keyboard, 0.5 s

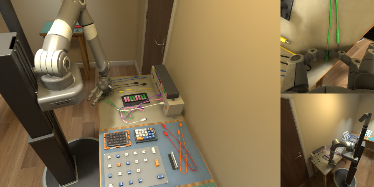R -213 913 935, -2 100 -2, -73 -3 -68, 9, tips 0 -17 157, 30 125 157, 0 15 160, -30 124 156. Base. Camera 1716, 4 68 73, 100 -7 0

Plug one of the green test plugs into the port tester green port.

> x9 thumb 0 6 0 middle 0 -9 1
